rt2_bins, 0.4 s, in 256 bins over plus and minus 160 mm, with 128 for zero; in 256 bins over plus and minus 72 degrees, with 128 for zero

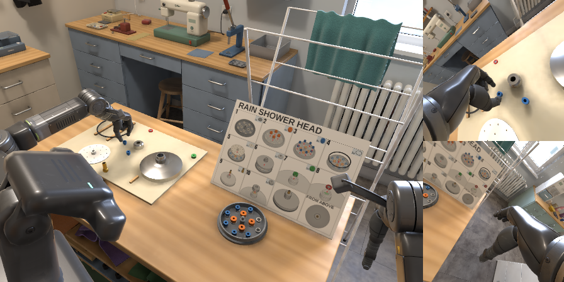R 557 -275 255, 0 0 -100, 97 24 0, 96, tips 15 -12 123, 21 106 124, 4 106 125, -13 107 122, -28 104 102. L 507 615 50, 0 0 -100, -94 -33 0, 15, tips 15 -26 124, 15 -69 126, 6 -44 74, -10 -40 66, -21 -39 60. Base. Camera 61 -323 748, 57 58 -58, 73 -68 3

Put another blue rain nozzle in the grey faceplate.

0 128 128 128 128 128 128 0 128 128 128 128 128 128 128 128 128 128 128 128 128 128 128 127 129 118 128 128 129 215 128 128 128 128 128 128 128 128 128 128 128 128 128 128 128 128 128 128
